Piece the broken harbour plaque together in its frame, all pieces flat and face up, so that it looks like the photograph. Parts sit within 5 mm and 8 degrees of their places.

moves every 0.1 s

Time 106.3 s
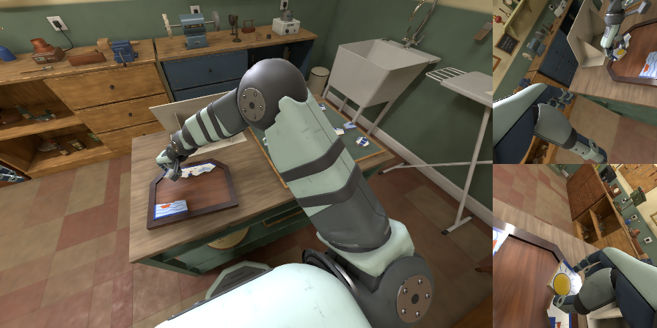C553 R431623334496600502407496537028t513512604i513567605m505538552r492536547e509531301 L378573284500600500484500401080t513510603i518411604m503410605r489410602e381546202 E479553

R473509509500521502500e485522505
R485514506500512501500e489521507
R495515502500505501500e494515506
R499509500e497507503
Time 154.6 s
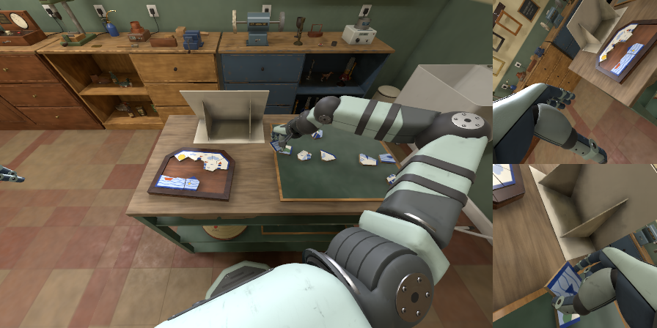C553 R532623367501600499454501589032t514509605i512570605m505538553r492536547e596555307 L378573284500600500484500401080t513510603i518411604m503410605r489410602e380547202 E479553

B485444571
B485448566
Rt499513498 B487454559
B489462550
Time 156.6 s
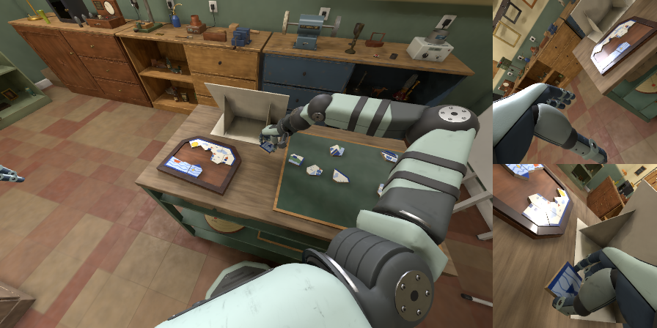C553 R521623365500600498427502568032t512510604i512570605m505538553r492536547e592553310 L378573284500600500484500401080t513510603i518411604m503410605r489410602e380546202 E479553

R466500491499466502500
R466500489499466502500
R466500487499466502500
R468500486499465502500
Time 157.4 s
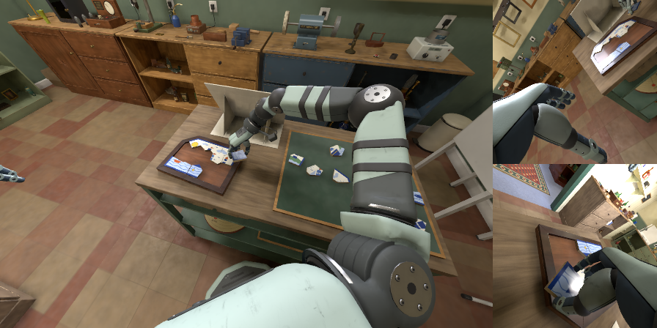C553 R490623352498600494407496463032t512510604i512570605m505538553r492536547e565550322 L378573284500600500484500401080t513510603i518411604m503410605r489410602e380547201 E479553

R472501478499465503500
R473501476500466503500
R474500474500466503500
R476501474500467503500
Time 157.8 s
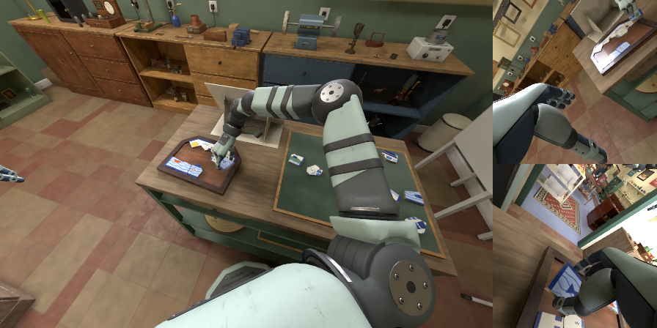C553 R478623342497600491439491421032t512510604i512570605m505538553r492536547e545549324 L378573284500600500484500401080t513510603i518411604m503410605r489410602e380547201 E479553

R479505477500471503500
R483509481500477502500
R489512488500486501500
R495513494500493501500
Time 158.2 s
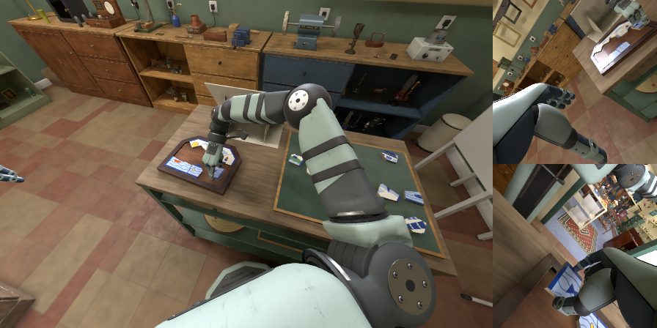C553 R472627335497599490465490407032t512510604i512570605m505538553r492536547e531550323 L378573284500600500484500401080t513510603i518411604m503410605r489410602e381547201 E479553

R500509497500497501500
R501503499
hold
hold
R502504500499500499500
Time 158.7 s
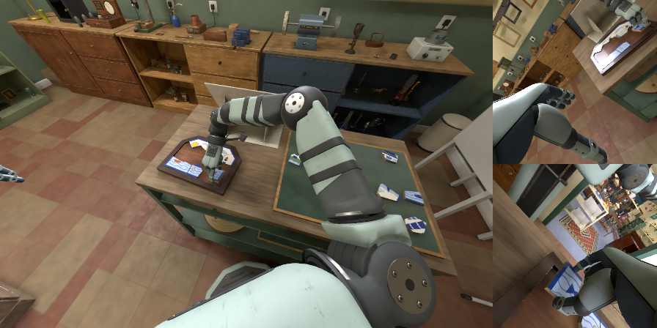C553 R472629334496599490466489406032t512510604i512570605m505538553r492536547e529551323 L378573284500600500484500401080t513510603i518411604m503410605r489410602e381547201 E479553

R503507500497499498500
R502507500
R501507500
R501507499
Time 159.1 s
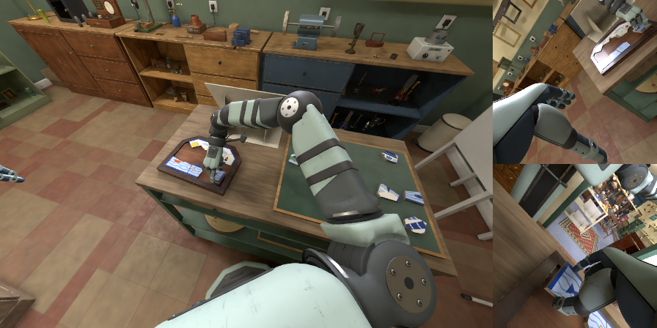C553 R472632335498599487467487406032t512510604i512570605m505538553r492536547e528554323 L378573284500600500484500401080t513510603i518411604m503410605r489410602e381547201 E479553

R502507499
R501507499
R501507499
R502505498
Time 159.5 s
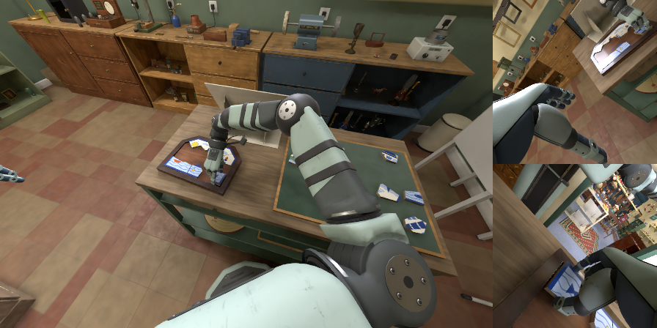C553 R472635334498599487467487406032t512510604i512570605m505538553r492536547e527556324 L378573284500600500484500401080t513510603i518411604m503410605r489410602e381547201 E479553

R502502497
hold
hold
hold
Rt500506500i501494500
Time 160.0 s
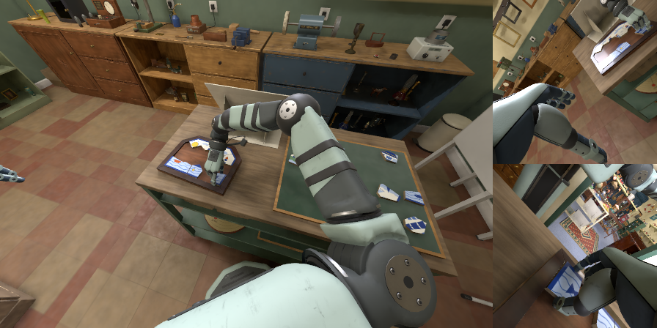C553 R473635334498599487467487406032t512510604i512570605m505538553r492536547e528555324 L378573284500600500484500401080t513510603i518411604m503410605r489410602e381547201 E479553

Rt499500500i500499500
Rt500499500i500501500
hold
Rt500499500i500501500
Ri500501500
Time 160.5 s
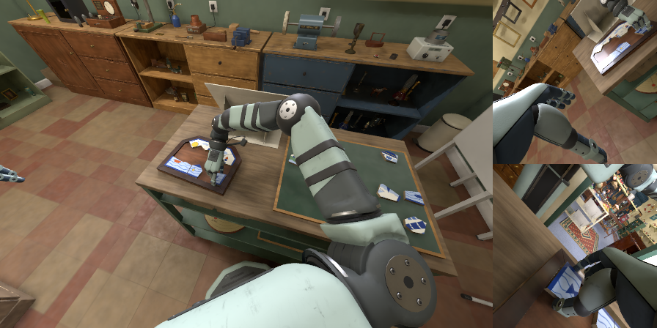C553 R473635334498599487467487406035t512508604i512572605m505538553r492536547e528555324 L378573284500600500484500401080t513510603i518411604m503410605r489410602e381547201 E479553

Rt500495500i500505500
Ri500504500m500499504r500499504
Rt501497500i500502500m500498506
Rm500499507r500500505
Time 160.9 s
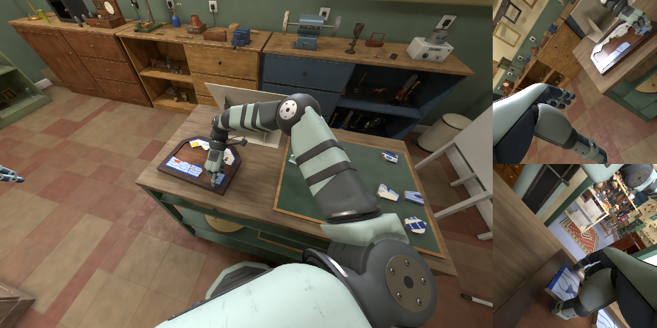C553 R473635334498599487467487406040t512504604i512576605m505537556r492535550e528555324 L378573284500600500484500401080t513510603i518411604m503410605r489410602e381547201 E479553

Rm500500505r500499505
Rm500500504
Rm500500502r500499503
hold
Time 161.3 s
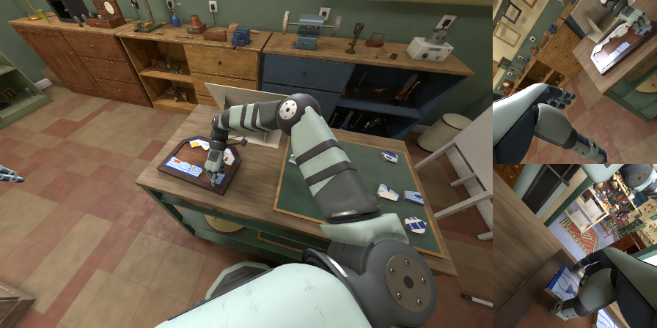C553 R473635334498599487467487406040t513503604i512576605m505536562r492534555e528555324 L378573284500600500484500401080t513510603i518411604m503410605r489410602e381547201 E479553

hold
R501493499501500500500
R503483500502501500500
R509475505503506499500
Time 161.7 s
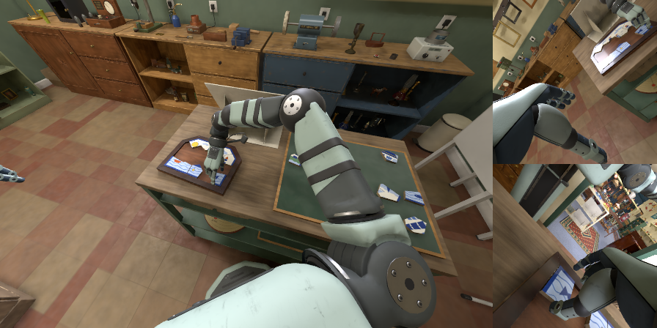C553 R473630334498599489465489407040t513503604i512576605m505536562r492534555e529552323 L378573284500600500484500401080t513510603i518411604m503410605r489410602e381547201 E479553

R518473512503513498500t500499500i501501500
R531482521502521498500
R542494527501528498500t500498500e551497504
R548500526501531498500i500501500e558501501
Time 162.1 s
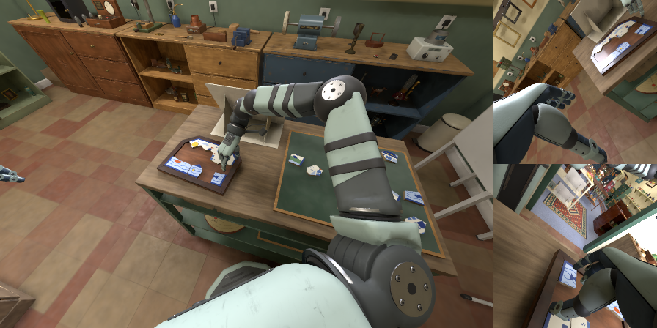C553 R488624344499600493435494424041t513502604i513576605m505536562r492534555e546547323 L378573284500600500484500401080t513510603i518411604m503410605r489410602e381547201 E479553

R550501522501532498500e560501495
R550500517501532498500t500499500i500501500e560501489
R551500514501532498500t500499500i500501500e559502484
R551501512501532498500t500499500i500501500e557505480
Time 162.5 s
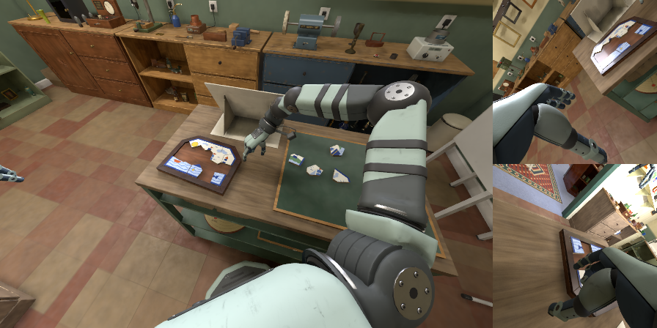C553 R507623351499600495409497458043t513501604i513577605m505536562r492534555e572547319 L378573284500600500484500401080t513510603i518411604m503410605r489410602e380546201 E479553

R552501511502532499500t500499500i500501500
R553501509502531499500i500501500
R553501508501531499500t500499500i500501500
R552501506501532499500i500501500
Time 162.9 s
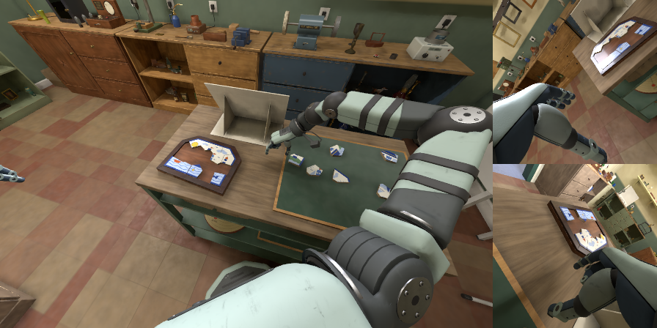C553 R530623356499600498400499506045t513500604i513578605m505536562r492534555e595552307 L378573284500600500484500401080t513510603i518411604m503410605r489410602e380547202 E479553

R552503505501531499500t500499500i500501500
R546507504501527499500
R537512503501522499500
R523515502501514499500
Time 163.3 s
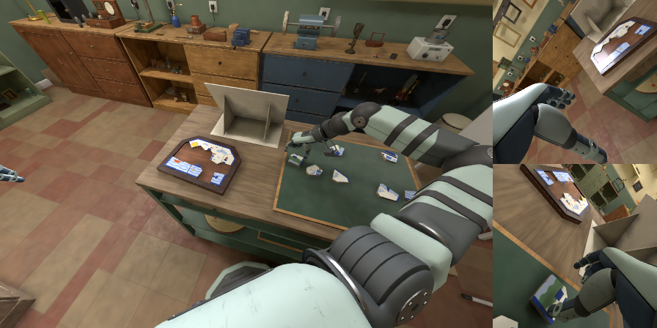C553 R550626358500600500411500546046t513499604i513579605m505536562r492534555e609563294 L378573284500600500484500401080t513510603i518411604m503410605r489410602e380547202 E479553

R511516501500507500500
R504510500
R501504499
R500501499
hold
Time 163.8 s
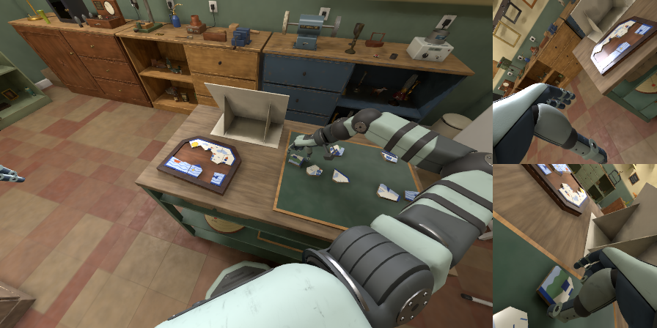C553 R553630359500600500414500551046t513499604i513579605m505536562r492534555e610567292 L378573284500600500484500401080t513510603i518411604m503410605r489410602e380547202 E479553

hold
R501505500500500499500
R501509500
R501512500500500499500
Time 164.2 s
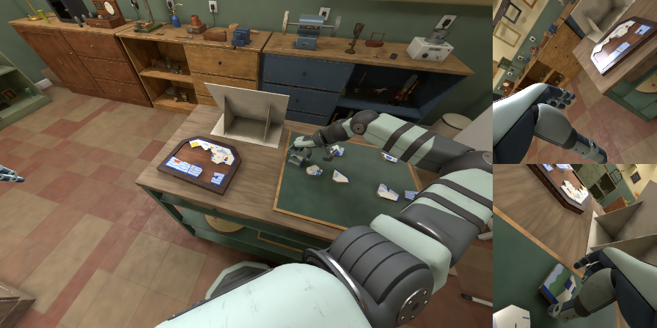C553 R553633359501600500414501551046t513499604i513579605m505536562r492534555e610566293 L378573284500600500484500401080t513510603i518411604m503410605r489410602e380547202 E479553

R500512500t500501500i500499500
R500509499
R501506499
hold
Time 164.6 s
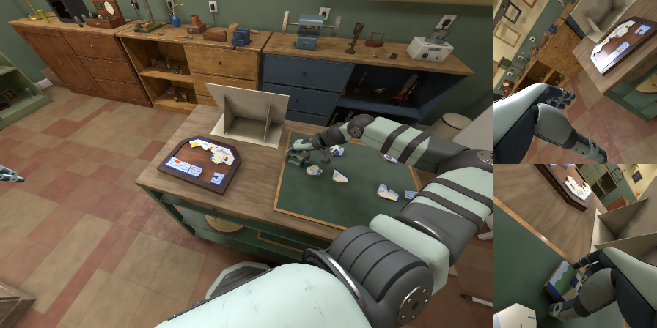C553 R553636359501600500414501551045t513500604i513578605m505536562r492534555e610566293 L378573284500600500484500401080t513510603i518411604m503410605r489410602e380547202 E479553

hold
Rt500503500i500498500
Rt500506500i500495500
Ri500495500
Rt500505500i500495500
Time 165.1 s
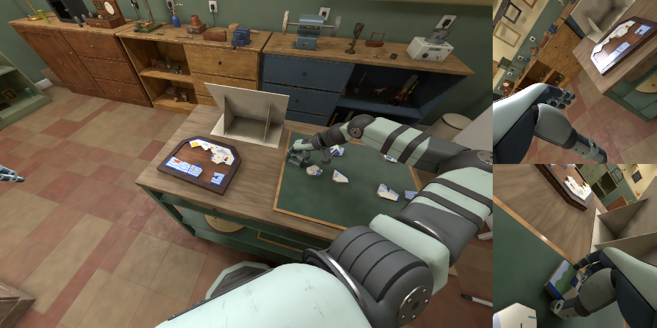C553 R553636359501600500414501551037t513506604i513573605m505536562r492534555e610566293 L378573284500600500484500401080t513510603i518411604m503410605r489410602e380547202 E479553

Rt500504500i500495500
Rt500504500i500499500
Ri500496500
Rt500508500i500491500m500500498r500500498
Rt501511500i501487500m500500497
Rr500500497
R500501499t501512499i501488499m500500497
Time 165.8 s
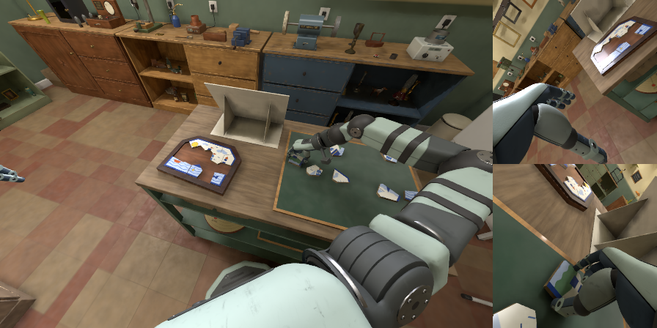C553 R553636359501600500414501551034t513507605i513571606m505536559r492534553e610566293 L378573284500600500484500401080t513510603i518411604m503410605r489410602e380547202 E479553

Rr500500498
Rm500500497r500500498
R500500499r500500498
R500494499
R498485499m500500498r500500498
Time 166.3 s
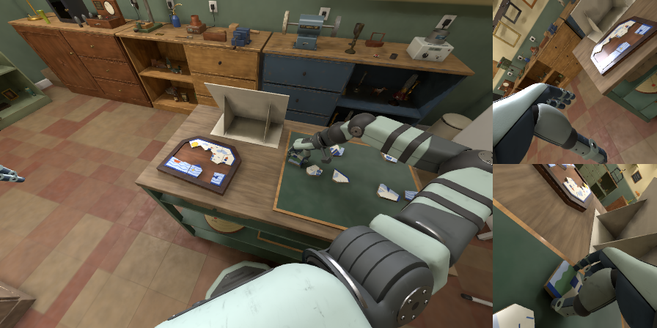C553 R553635359501600500414501551034t513507604i513571605m505536556r492534550e610566293 L378573284500600500484500401080t513510603i518411604m503410605r489410602e380547202 E479553

R492475501
R483470505500499500500
R466477512499497499500m500501498r500501498e477470523
R450489518499496498500
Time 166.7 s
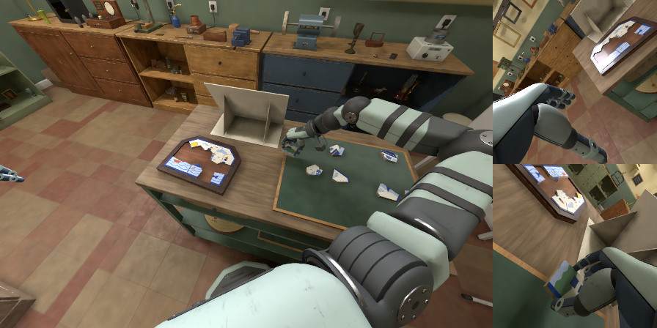C553 R542624363502600499413502549034t513507604i513571605m505537553r492535548e605558298 L378573284500600500484500401080t513510603i518411604m503410605r489410602e380546202 E479553

R439497516499495498500
R436499510500495498500
R437500502500495499500r499501499
R437499495500495499500
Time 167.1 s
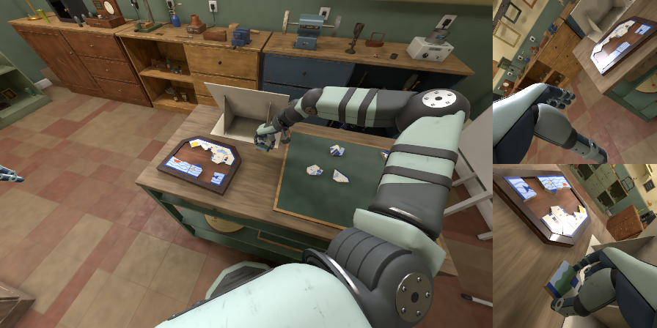C553 R514623366505600498409506542034t513507604i513571605m505537553r491536547e584547313 L378573284500600500484500401080t513510603i518411604m503410605r489410602e380546202 E479553

R438499486500495498500e458493519
R440500478499495498500
R445501471499495499500
R449501467500495499500
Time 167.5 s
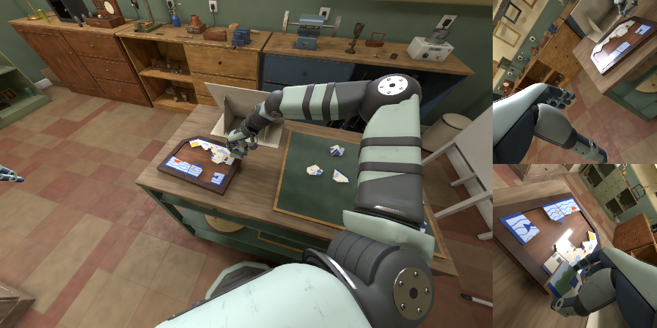C553 R491623358508600497407509536034t513507604i513571605m505537553r491536546e566544320 L378573284500600500484500401080t513510603i518411604m503410605r489410602e381546201 E479553

R458504469500496499500
R467509473499497499500
R480513483
R492514492
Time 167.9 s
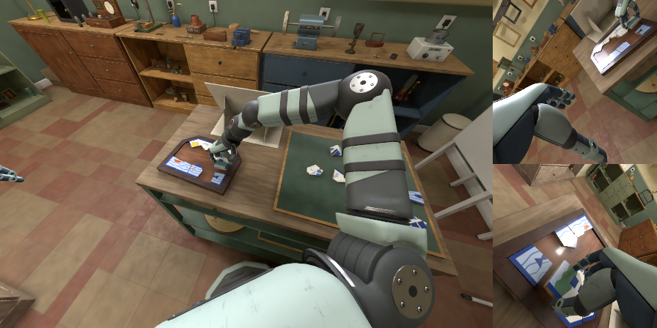C553 R476627347510599496406511531034t513507604i513571605m505537553r491536546e554543322 L378573284500600500484500401080t513510603i518411604m503410605r489410602e381546202 E479553

R499509497
R501503499
hold
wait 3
R502500500
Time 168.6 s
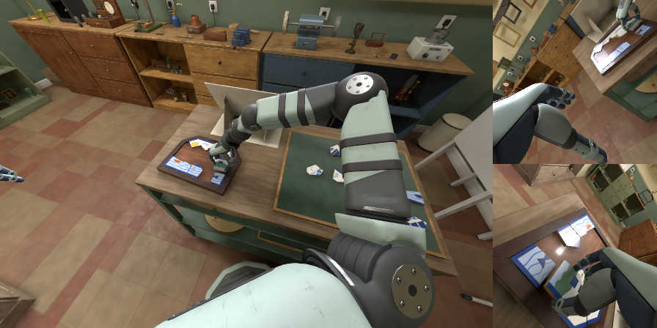C553 R476629346510599496406510531034t513507604i513571605m505537553r491536546e553544322 L378573284500600500484500401080t513510603i518411604m503410605r489410602e381546201 E479553

hold
hold
hold
R500503499501499500500
R500505500
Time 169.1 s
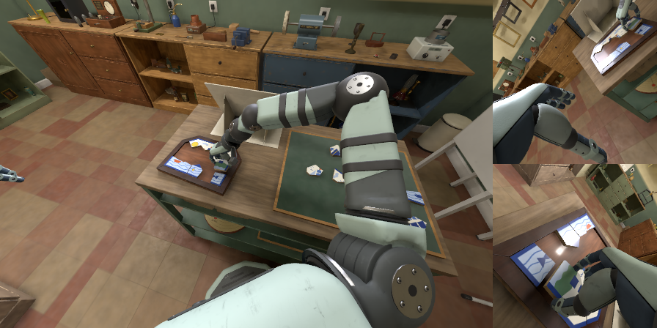C553 R476629347510599497405510531034t513507604i513571605m505537553r491536546e554545322 L378573284500600500484500401080t513510603i518411604m503410605r489410602e381546201 E479553

R501507500
R501507500
R501507499
R501507499
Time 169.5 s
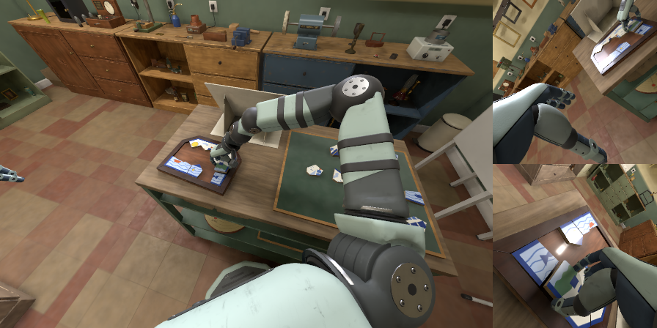C553 R476632347510599497405510530034t513507604i513571605m505537553r491536546e553546323 L378573284500600500484500401080t513510603i518411604m503410605r489410602e381546201 E479553

R500507499
R500506499
R501504499
hold
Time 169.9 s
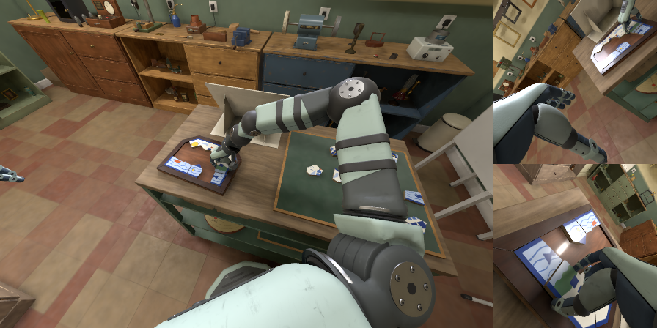C553 R476634347510599497405510530034t513507604i513571605m505537553r491536546e553547324 L378573284500600500484500401080t513510603i518411604m503410605r489410602e381546201 E479553

hold
Rt500509500i501491500
Rt500503500i500497500
Rt500499500i500501500
hold
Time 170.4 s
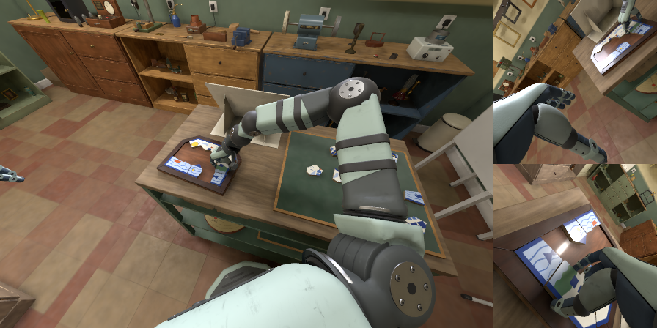C553 R476634347510599497405510530037t513506604i513572605m505537553r491536546e553547324 L378573284500600500484500401080t513510603i518411604m503410605r489410602e381546201 E479553

Rt500499500i500501500
Rt500499500
Rt500497500i500503500
R501501500t500496500i500504500m500499503r500499503
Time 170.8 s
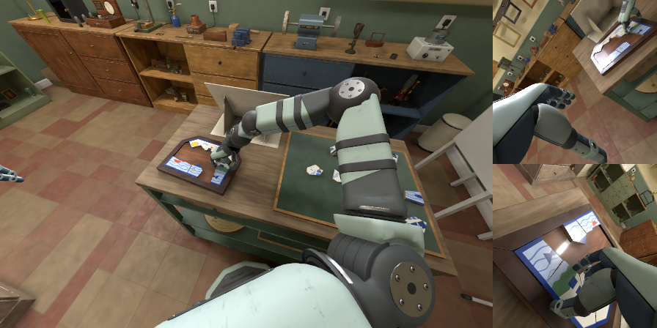C553 R476634347510599497405510530038t513505604i513574605m505537553r491536546e553547324 L378573284500600500484500401080t513510603i518411604m503410605r489410602e381546201 E479553

Rt500497500i500503500m500500505r500499504
Rm500500506r500500505
Rm500500505r501499505
Rm500500504r501499504
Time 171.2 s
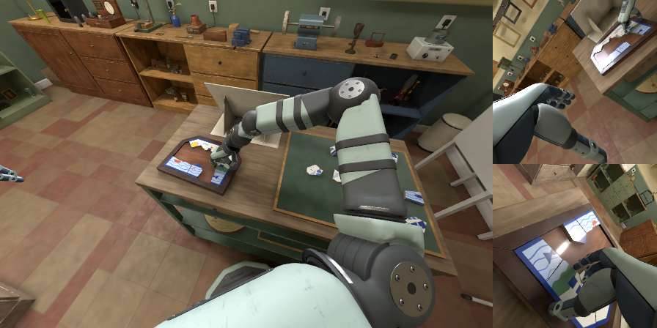C553 R476635347510599497405510530043t513501604i513576605m505537560r492534553e553547324 L378573284500600500484500401080t513510603i518411604m503410605r489410602e381546202 E479553

Rm500500503r500499503
Rm500500502r500500502
hold
R501499499r500500501
R500493499500500501500
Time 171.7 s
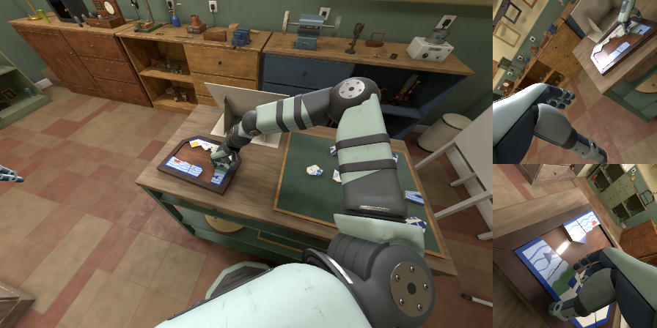C553 R476634347510599497405510530043t513501604i513576605m505537562r492534555e553547324 L378573284500600500484500401080t513510603i518411604m503410605r489410602e381546201 E479553

R502485499e509494497
R513478501501503502500e520491494
R527475504501506502500t500501500e532488490
R544483508501510502500e543494488
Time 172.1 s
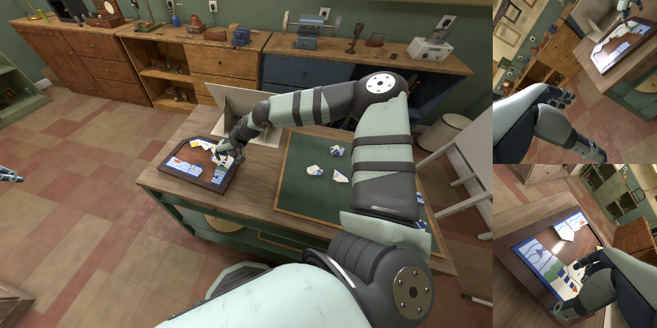C553 R484624348507600498407507537042t513502604i513576605m505537562r492534555e561544321 L378573284500600500484500401080t513510603i518411604m503410605r489410602e381547202 E479553

R557492512501513501500e550501485
R563498513501514501500
R563501512501514500500
R563501510501515500500
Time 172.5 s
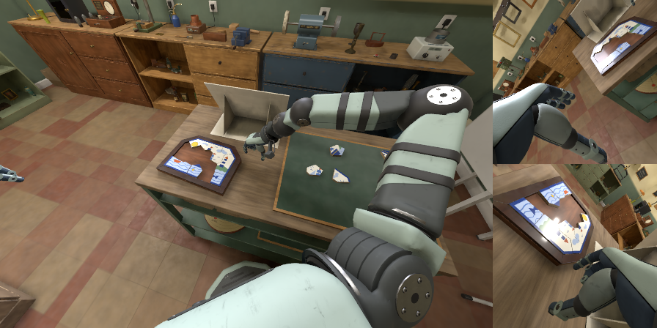C553 R511623354505600498417505556042t513502604i513576605m505537562r492534555e583546313 L378573284500600500484500401080t513510603i518411604m503410605r489410602e380546202 E479553

R563501508501515500500
R564501506501515500500
R565502503501516500500t500501500i500499500
R565502500501516500500
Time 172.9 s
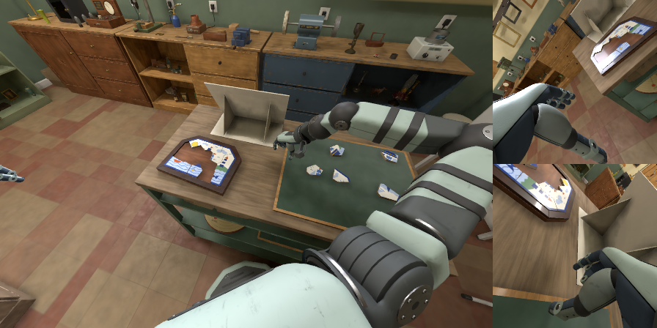C553 R539623356504600499433503574041t513502604i513576605m505537562r492534555e603555299 L378573284500600500484500401080t513510603i518411604m503410605r489410602e380546202 E479553

R563501498500515500500
R563501495500516500500
R563502492500516500500e518557466
R563502489500516500500e512540465
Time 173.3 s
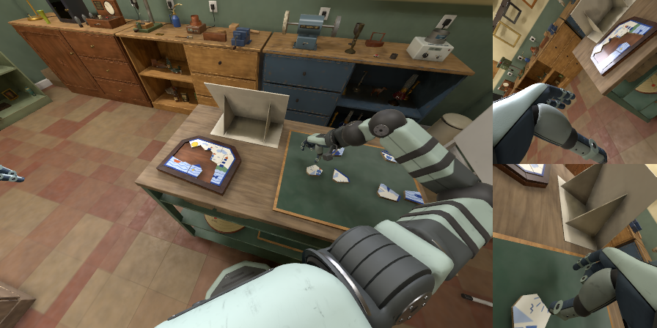C553 R565624354502600499452502588041t513503604i513576605m505537562r492534555e615580284 L378573284500600500484500401080t513510603i518411604m503410605r489410602e380547202 E479553

R567502486500517499500e510526463
R565500484501516499500e509515462
R564500482501516500500t500501500i500499500e508505461
R562500479500516500500e507498460
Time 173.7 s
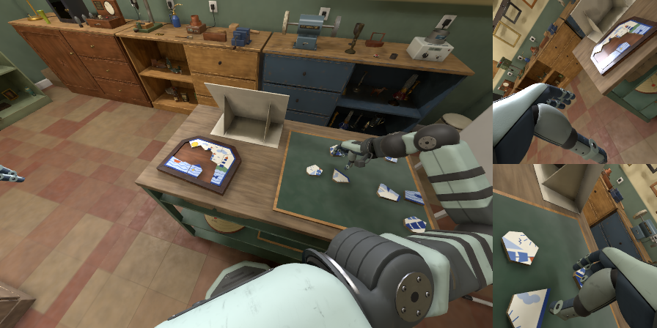C553 R594624347501600499475501597040t513503604i513575605m505537562r492534555e619588267 L378573284500600500484500401080t513510603i518411604m503410605r489410602e380547202 E479553

R561500476500516500500e506490458
R559501474500516500500e504485458
R558500472501516499500e501483459
R557500470501515500500e499487465
